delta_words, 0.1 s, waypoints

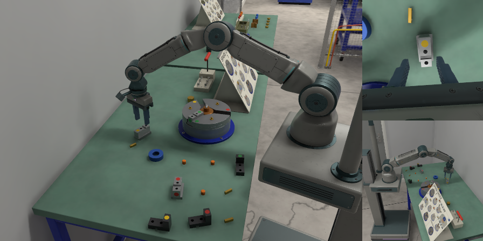R -193 752 1165, 1 100 0, -74 1 68, 50. Base. Camera 1679, -2 55 84, 100 4 0

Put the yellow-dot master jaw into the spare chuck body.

R left 8 down 8 tipaway 0 B500500499
